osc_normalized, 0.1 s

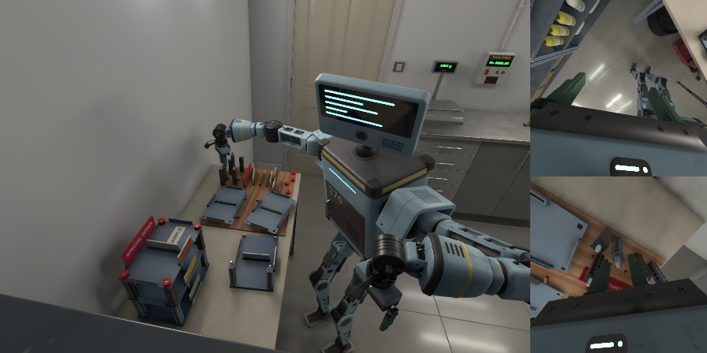R 410 -734 140, -1 0 -100, 17 -99 0, 32. L 286 392 317, 0 0 -100, 0 -100 0, 110. Base. Camera 694 672 1032, -30 -76 -58, -93 37 0

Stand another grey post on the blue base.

[0.003, 0.001, -0.068, 0.000, 0.000, 0.000, 0.41, 0.000, 0.000, 0.000, 0.000, 0.000, 0.000, -1.00, 0.000, 0.000, 0.000]
